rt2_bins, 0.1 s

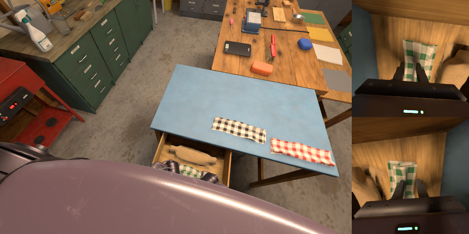R 242 -96 751, 8 0 -100, -100 1 -8, 31. L 249 70 750, 8 0 -100, 100 -1 8, 30. Base. Camera 118 18 1618, 50 14 -86, 27 -96 0

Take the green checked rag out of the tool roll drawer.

0 128 128 126 128 128 128 182 128 127 126 129 126 128 185 128 128 128
